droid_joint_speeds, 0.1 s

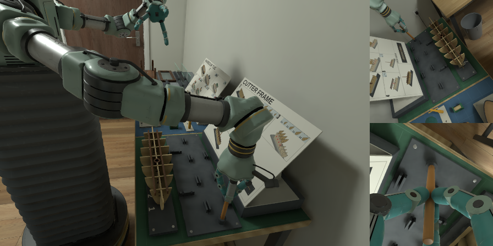R joints 69 57 -77 47 113 -95 -153, 521 -586 932, 0 0 -100, -99 15 0, 5, tips 0 -12 146, 8 4 146, -10 6 146. L joints 75 31 -45 92 -91 101 -165, 478 28 1272, -23 -83 -50, -96 28 -3, 142, tips 0 82 147, 71 -41 147, -71 -41 147. Torso joints 474. Base. Camera 249 -878 1367, 34 79 -51, 93 -36 7

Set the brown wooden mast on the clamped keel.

[0.17, 0.10, 0.01, 0.18, 0.08, -0.26, 0.20, 1.00, 0.000, 0.000, 0.000, 0.000, 0.000, 0.000, 0.000, 0.000, 0.000, 0.00, 0.00, 0.00, 0.01, 0.00, 0.00, 0.00, 0.00, 0.000, 0.000, 0.000, 0.000, 0.000, 0.000, 0.000, 0.000, 0.000, 0.000, 0.000, 0.000, 0.00]
